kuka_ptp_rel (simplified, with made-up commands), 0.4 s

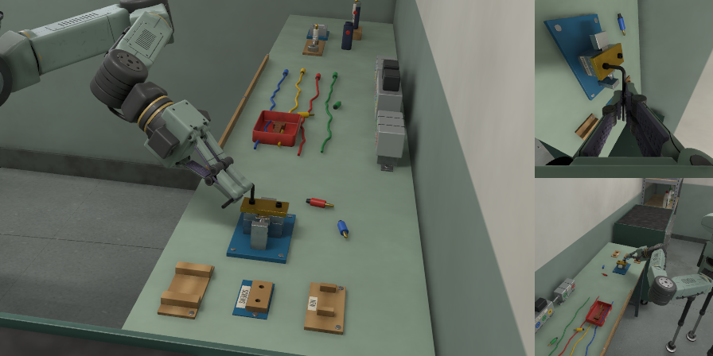R joints -4 100 84 139 -44 -66 9, 420 -488 96, 28 -81 -51, 19 -47 86, 4. Torso joints 570. Base. Camera -143 -1152 543, 62 65 -44, 74 -67 6

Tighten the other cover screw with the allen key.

PTP_REL {A1 -10.77, A2 0.94, A3 0.99, A4 -1.58, A5 -11.34, A6 23.50, A7 21.23}
GRIP(0.0)
